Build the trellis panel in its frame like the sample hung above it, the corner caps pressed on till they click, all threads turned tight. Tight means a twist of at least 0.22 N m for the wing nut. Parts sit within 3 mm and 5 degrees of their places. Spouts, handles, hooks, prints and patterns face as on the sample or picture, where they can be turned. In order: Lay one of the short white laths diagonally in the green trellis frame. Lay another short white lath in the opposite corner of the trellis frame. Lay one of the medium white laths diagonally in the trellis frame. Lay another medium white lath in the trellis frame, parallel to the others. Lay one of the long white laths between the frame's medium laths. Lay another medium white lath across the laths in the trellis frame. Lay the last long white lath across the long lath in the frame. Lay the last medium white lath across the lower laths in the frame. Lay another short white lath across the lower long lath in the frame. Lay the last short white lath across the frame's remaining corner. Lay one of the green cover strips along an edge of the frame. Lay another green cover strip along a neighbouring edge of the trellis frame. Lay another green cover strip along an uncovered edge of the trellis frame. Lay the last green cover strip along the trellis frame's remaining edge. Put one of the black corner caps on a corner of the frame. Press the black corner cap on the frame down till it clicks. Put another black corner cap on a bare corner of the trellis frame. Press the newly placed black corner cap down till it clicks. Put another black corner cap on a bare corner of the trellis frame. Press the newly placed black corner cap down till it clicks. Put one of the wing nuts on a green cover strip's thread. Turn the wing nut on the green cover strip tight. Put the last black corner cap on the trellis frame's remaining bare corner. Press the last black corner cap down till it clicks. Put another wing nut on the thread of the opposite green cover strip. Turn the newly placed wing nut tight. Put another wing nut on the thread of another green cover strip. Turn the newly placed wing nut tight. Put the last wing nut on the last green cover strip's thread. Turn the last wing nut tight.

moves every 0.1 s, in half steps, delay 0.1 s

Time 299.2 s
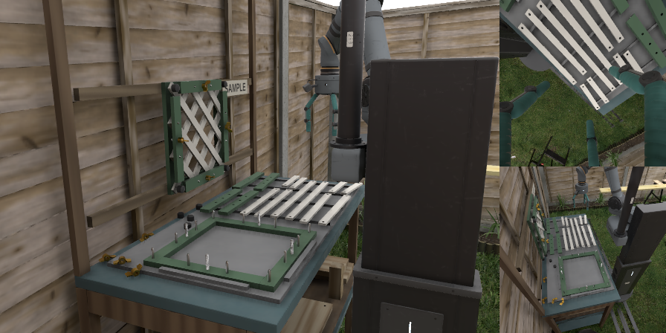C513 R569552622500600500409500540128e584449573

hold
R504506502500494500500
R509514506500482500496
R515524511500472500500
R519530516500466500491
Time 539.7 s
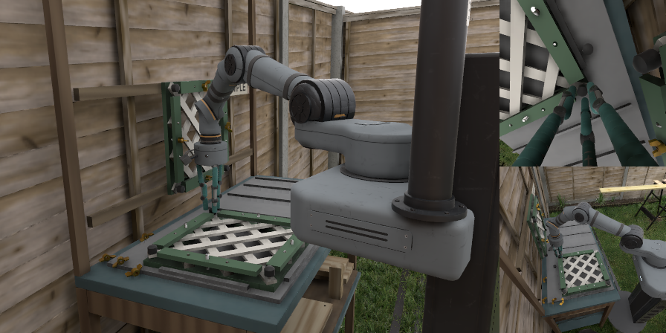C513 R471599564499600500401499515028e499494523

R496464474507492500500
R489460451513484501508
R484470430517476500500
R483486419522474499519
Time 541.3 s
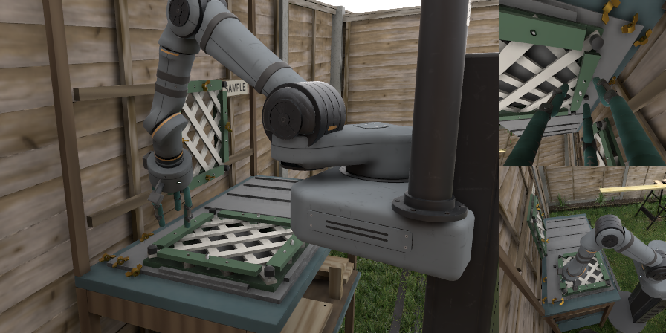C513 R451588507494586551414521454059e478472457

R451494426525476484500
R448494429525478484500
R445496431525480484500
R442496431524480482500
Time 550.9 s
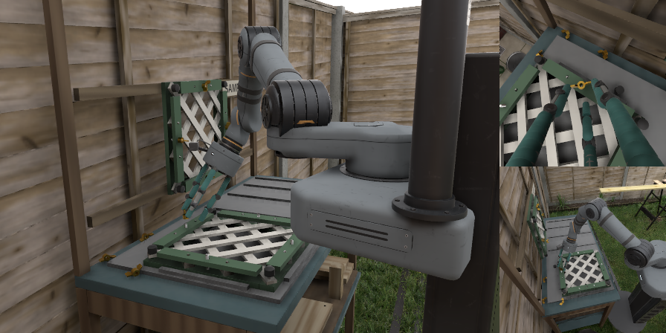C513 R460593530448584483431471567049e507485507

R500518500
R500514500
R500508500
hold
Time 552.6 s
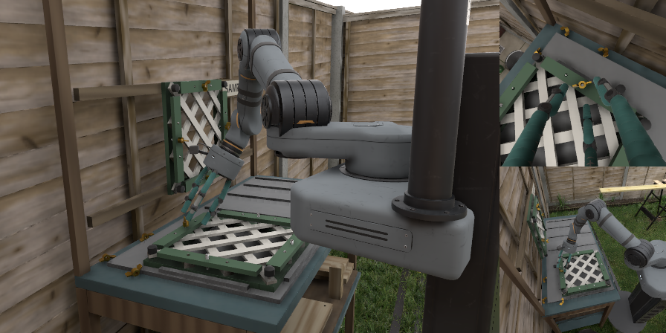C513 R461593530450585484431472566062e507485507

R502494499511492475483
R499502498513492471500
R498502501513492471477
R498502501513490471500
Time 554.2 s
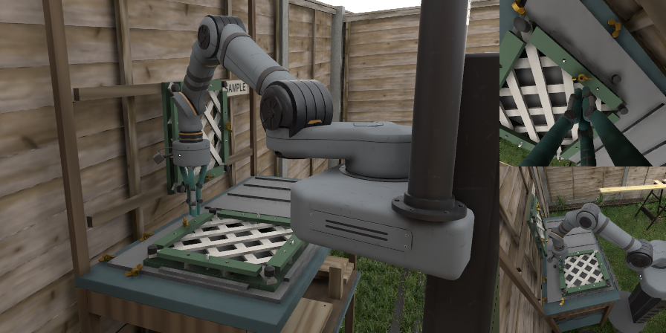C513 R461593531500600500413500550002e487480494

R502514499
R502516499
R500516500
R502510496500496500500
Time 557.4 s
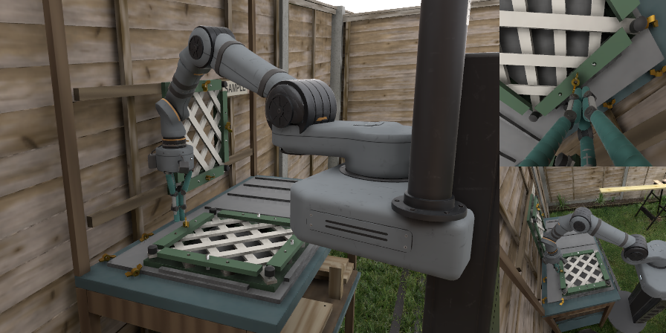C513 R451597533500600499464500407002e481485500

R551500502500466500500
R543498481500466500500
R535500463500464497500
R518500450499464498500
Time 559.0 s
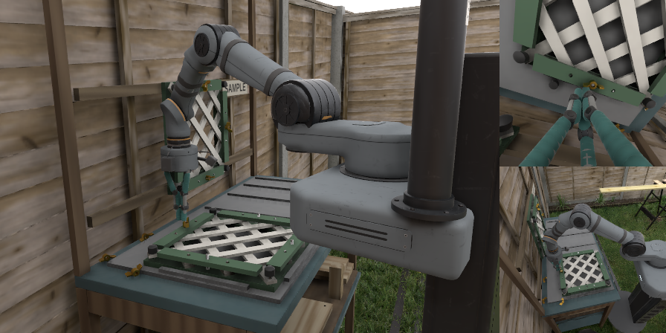C513 R453597534499600499567500425002e483483503

R546500479499464498500
R532500462499464498500
R512500452499466498500
R491500450499464498500
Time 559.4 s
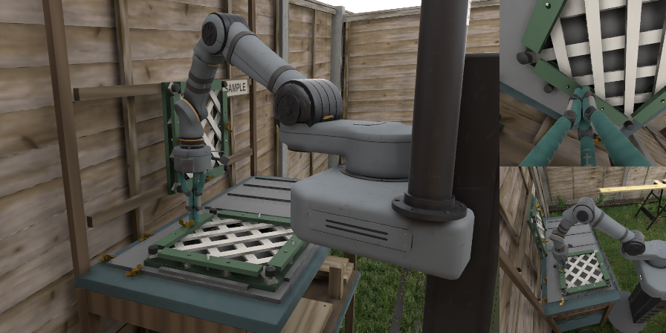C513 R462597530499600500584501446002e488478503

R474498457499466498500
R478484476499480498500e487492472
R490472493500494500500
R493480510
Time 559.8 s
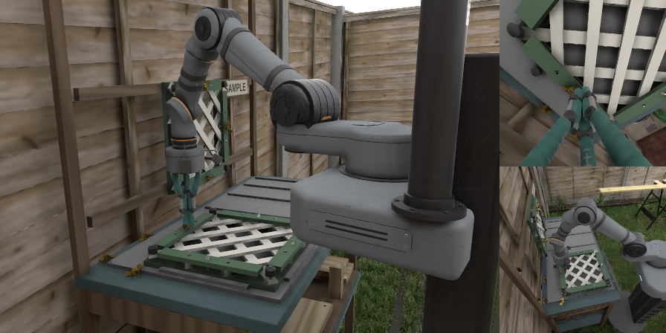C513 R458594523500600500593500463002e485475498

R489496523500500500540
R487506529500500500540
R486508525500500500540
R491504514500500500540
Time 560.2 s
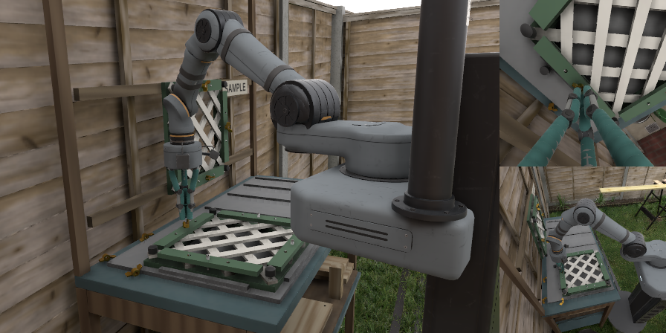C513 R456594528500600500593500463011e485476499

R498500504500500500535
hold
hold
hold
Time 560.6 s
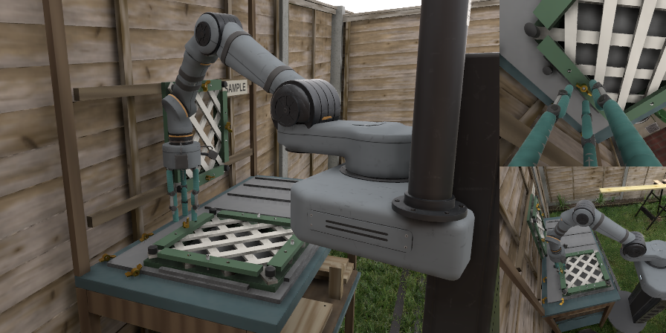C513 R455594529500600500593500463046e484478500

hold
R500504500500492500500
R500508497500484500500
R500514497501480502500
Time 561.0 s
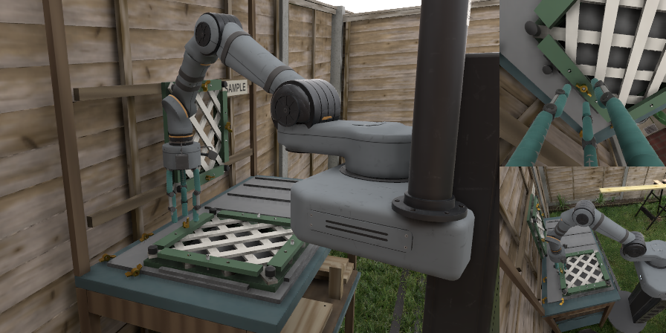C513 R455594529500600500594500467050e484478500

R500520497501480502485
R502520499500488500500
R503518500
hold
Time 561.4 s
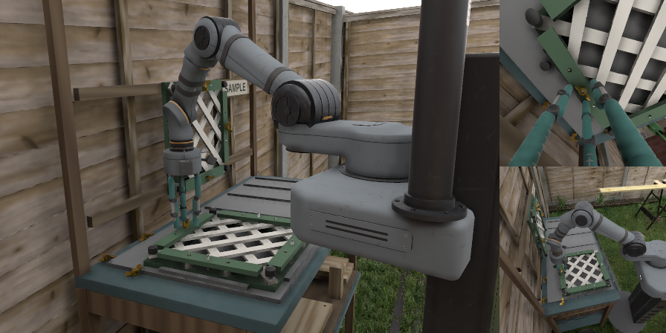C513 R455598528500600500598500478040e484480501

R500502500
hold
R500500500500500500465
hold
hold
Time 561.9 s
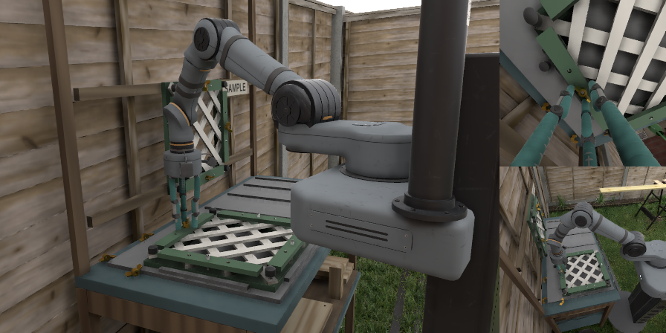C513 R455599528500600500598500478035e483481501

hold
hold
hold
hold
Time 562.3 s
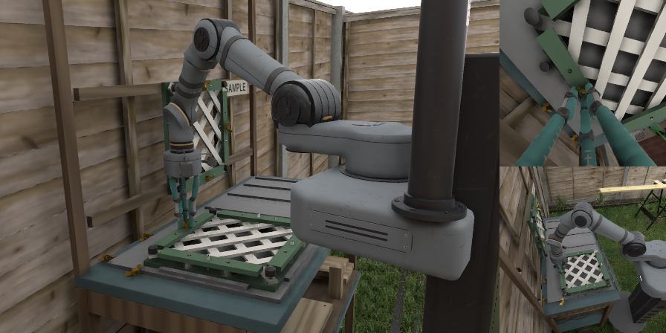C513 R455599528500600500598500478018e483481501

hold
hold
hold
R500500500501544502500
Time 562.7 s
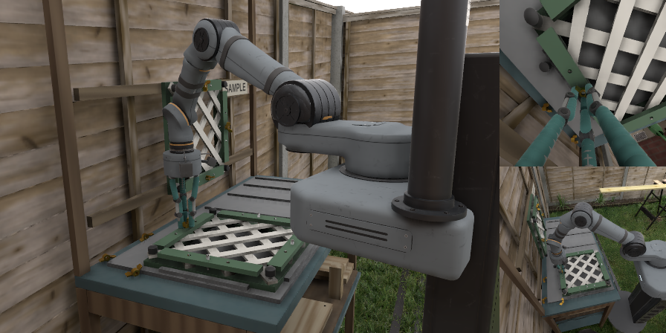C513 R455599528500600500597500478017e483481501

R500500500501588502500
R500500500501604502500
R500500500501606502500
R500500500501606502500
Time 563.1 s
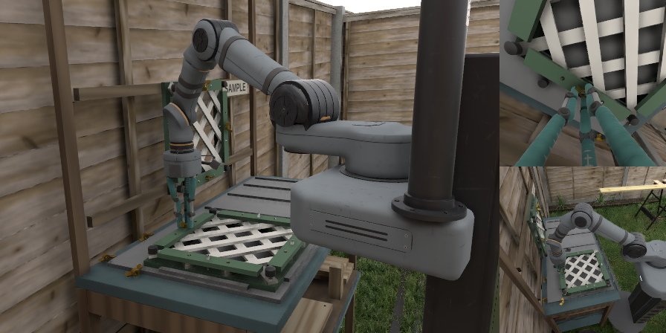C513 R455599528500600500573500432017e483481500

R500500500501606502500
R500500500501604502500
R500500500501606502500
R500500500500606500500
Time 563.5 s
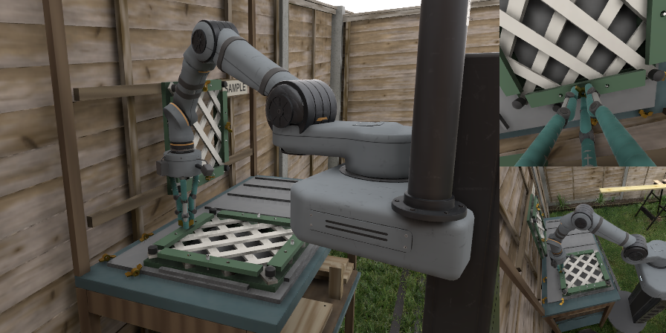C513 R456599528500600500501500400017e483482499

R500500500500606500500
R500500500501606502500
R502500499503604500500
R502500499502606499500
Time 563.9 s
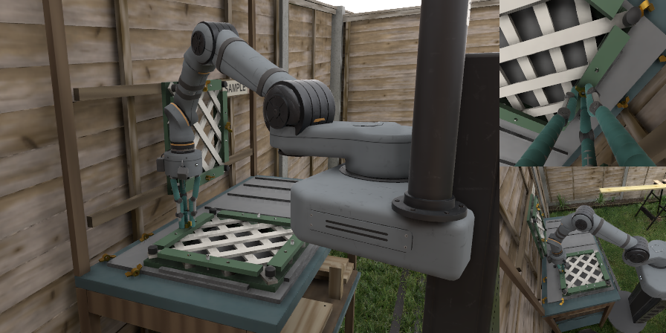C513 R456599528500600499429499430017e482483497

R500500500500606500500
R502500499500606500500
R502500499500606500500e501510482
R502500499500606500500
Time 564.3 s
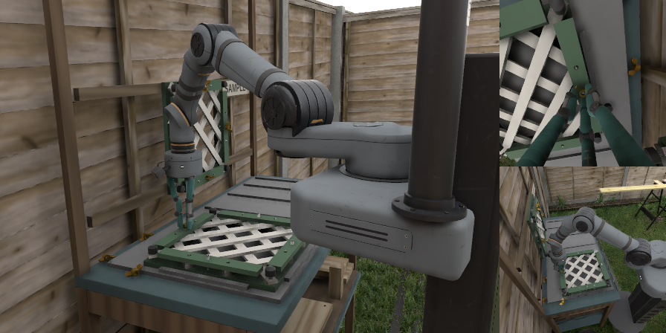C513 R456599528499600500400499503017e482484495

R502500499500604500500
R500500500499604498500
R502500499499606498500
R502500499500606500500
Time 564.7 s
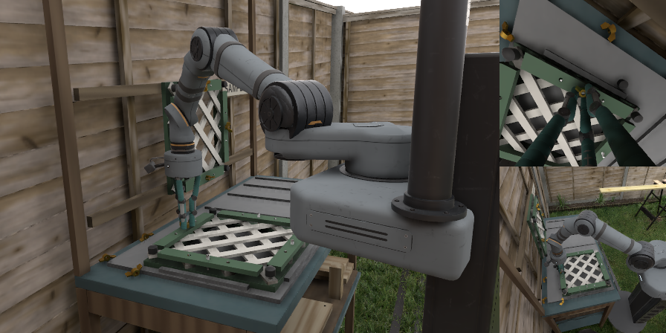C513 R456599528500600500432500574017e482486493

R502500499500606500500
R502500499500606500500
R502500499500606500500
R502500499498604501500
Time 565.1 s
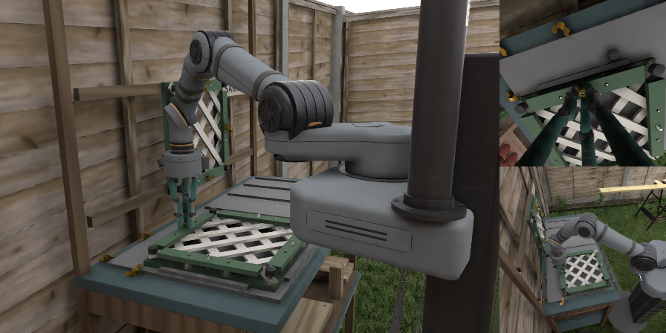C513 R455599528500600501507499600017e482488491

R502500499498598501500
R502500499498562501500
hold
hold
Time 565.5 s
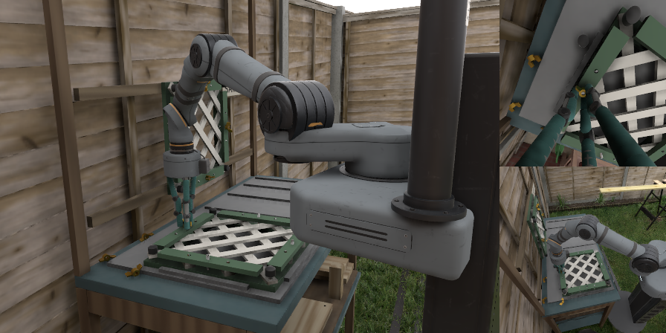C513 R455599528500600500567500575017e483490489

hold
R502500499500500500532
hold
hold
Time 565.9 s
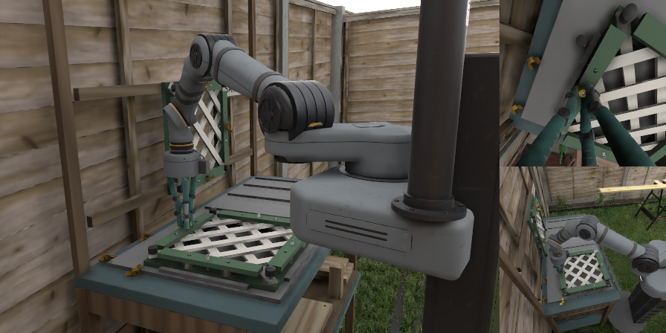C513 R455599528500600501568499574018e482490489

hold
hold
hold
hold
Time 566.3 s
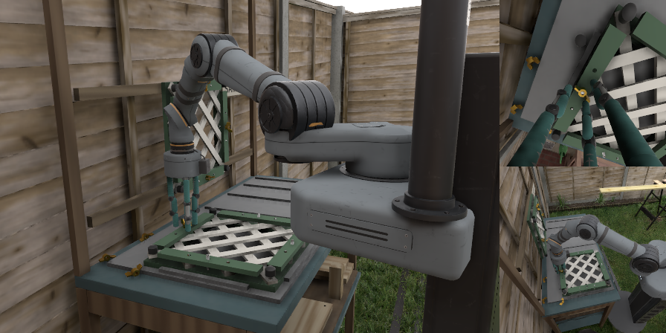C513 R455599528500600500568500574049e483490489

hold
R500500500500478500500
R500500500500442500500
R500500500500418500500
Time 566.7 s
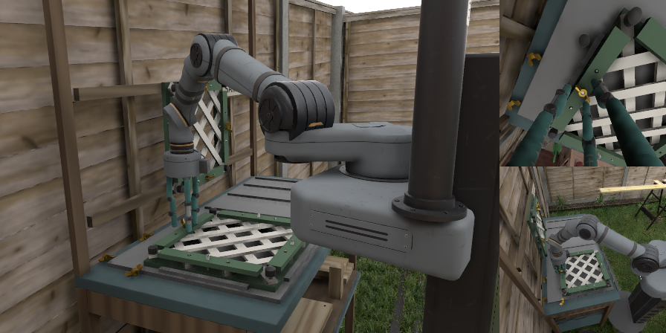C513 R455599528500600500558500582049e483490490

R500500500500410500500
R500500500500408500500
R500500500500408500500
R500500500499408498500
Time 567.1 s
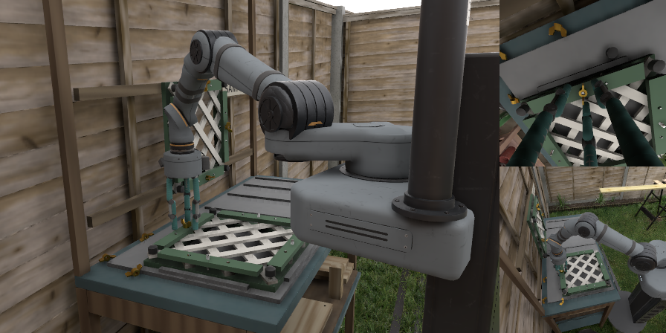C513 R455599528500600500493499600049e482488491

R498500501500410500500
R500500500500410500500
R500500500500408500500
R499500498500408500500
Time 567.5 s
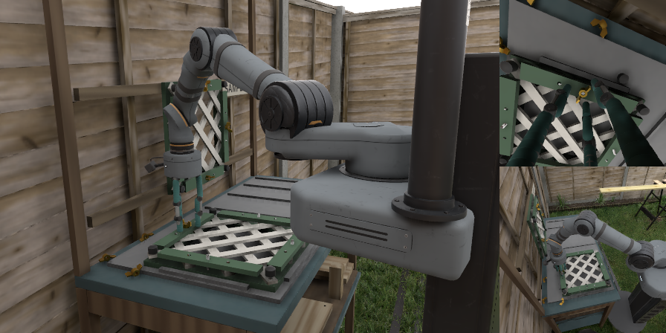C513 R455599528500600500430500572049e482486493

R500500500500410500500
R500500500500430500500
R500500500500466500500
hold
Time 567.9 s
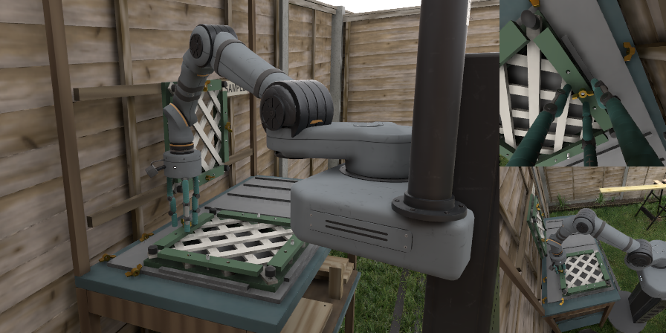C513 R455599528500600501402500522049e482484494

hold
R500500500500502500460
R500500500500500500460
R500500500500500500460
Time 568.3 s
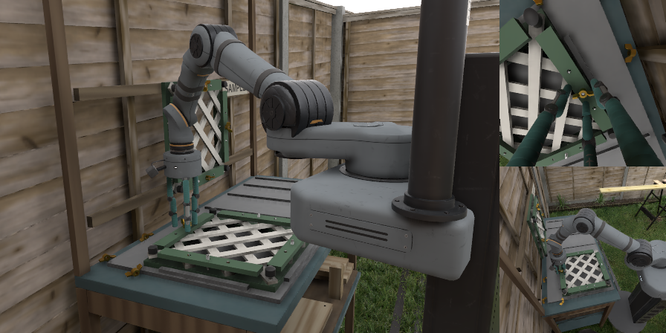C513 R455599528500600501402500521044e482484494

R500500500500500500460
hold
hold
hold
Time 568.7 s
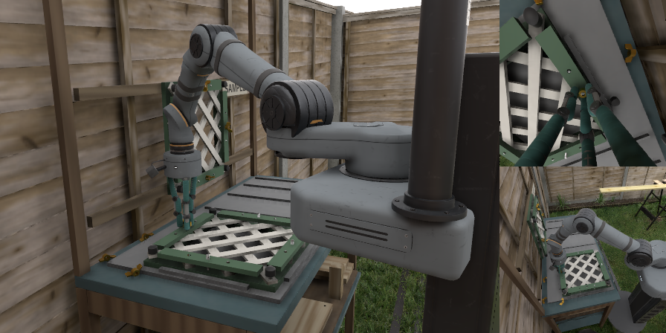C513 R455599528500600501402500521019e482484494

hold
hold
hold
R500498500498518501500
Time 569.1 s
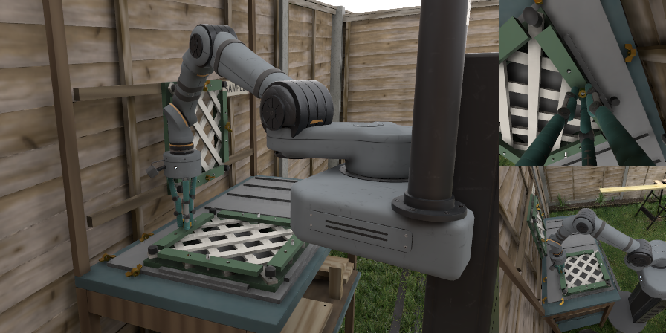C513 R455600528500600501402500521017e482484494

R500498500498546501500
R500498500498566501500
R500498500498572501500e501514492
R500498500498556501500
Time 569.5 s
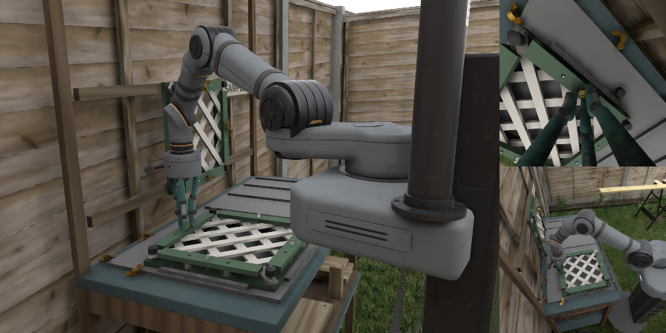C513 R455600528500600500417500555017e482485494

R500498500500526500500
hold
hold
hold
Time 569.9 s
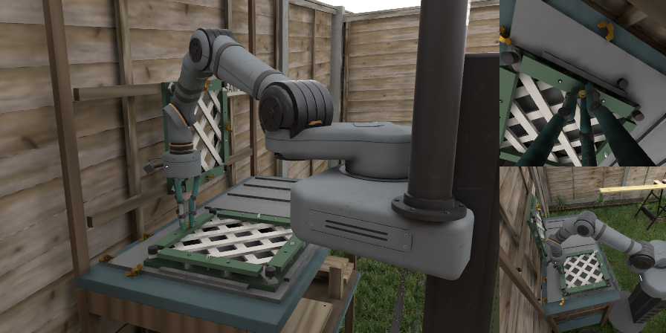C513 R455600528500600500428500569017e482487492

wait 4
R500496500498536501500
R501496502498572501500
R500498500500584500500
R500498500500584500500
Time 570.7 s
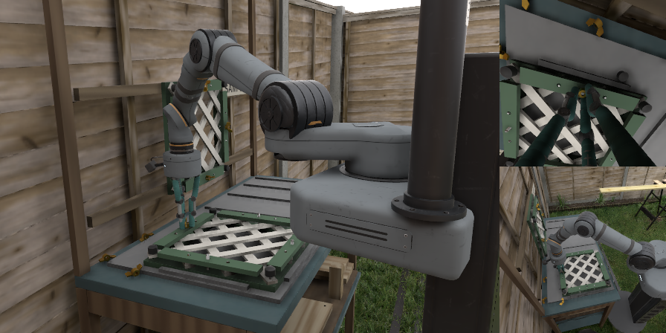C513 R455599528500600500449500586017e482487492

R502496499501584502500
R502496499501578502500
R502498499501548502500
R502498499500518500500
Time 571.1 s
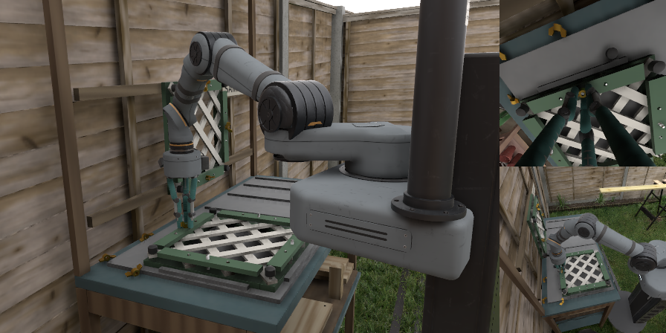C513 R455599528500600500508500600017e482489491

hold
hold
R502496499501544502500
R502498499501590502500
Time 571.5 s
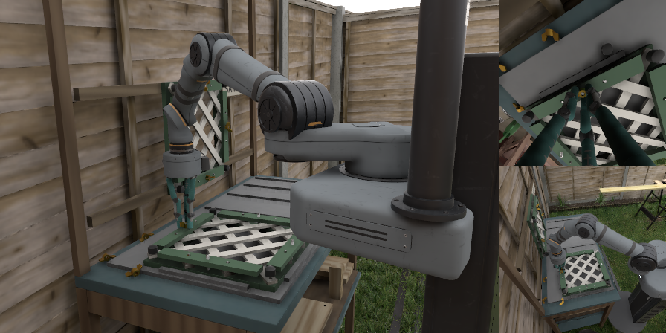C513 R455599528500600500519500598017e482489491

R502498499501606502500
R503498500501600502500
R502496499500564500500
hold
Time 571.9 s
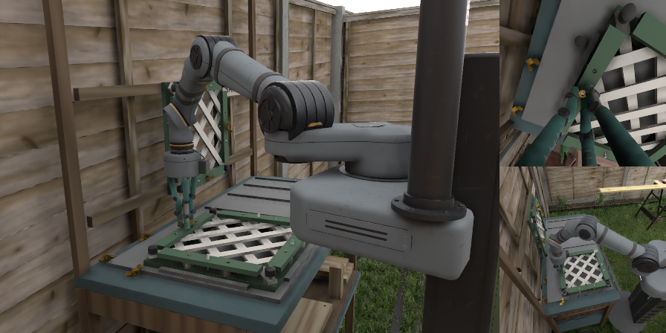C513 R455600529500600500574500567017e483490490

R499498498501508502500
hold
hold
R499496498501504502513
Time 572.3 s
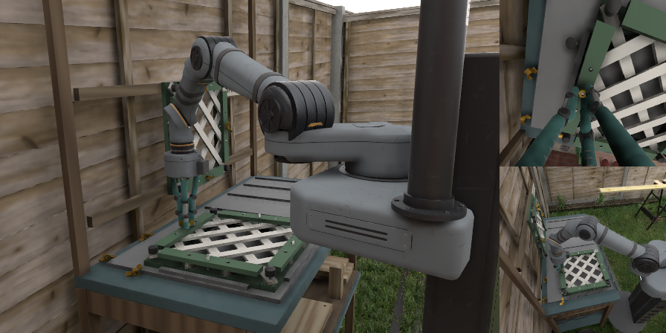C513 R456600529500600500581500559017e483491490

hold
hold
hold
hold
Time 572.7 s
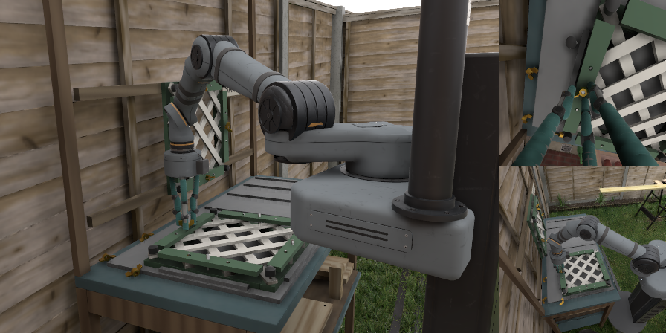C513 R455599528500600500581500558030e483490489

hold
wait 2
R500502500
hold
hold
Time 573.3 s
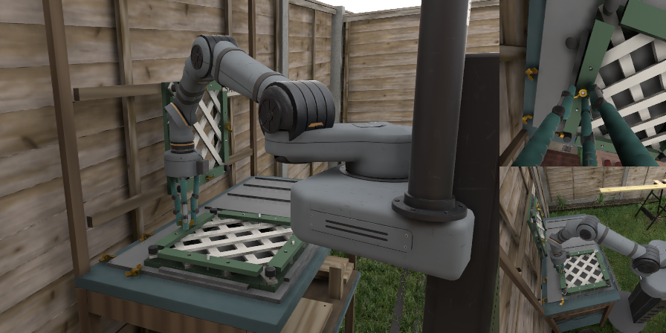C513 R456599528500600500582500558030e483490489

hold
R500488500
R502474499
R504452499
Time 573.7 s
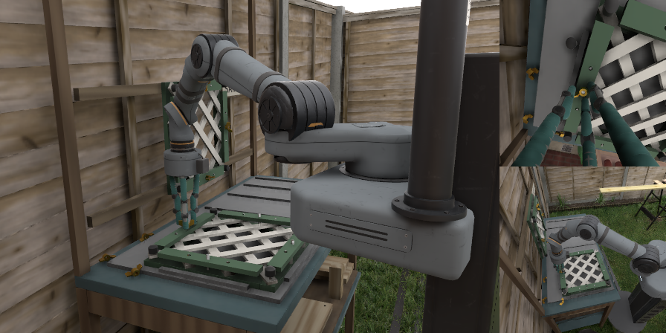C513 R455598528500600500582500558030e483490489

R511440495499500498494
R522456489
R527484486499498498470
R494498502
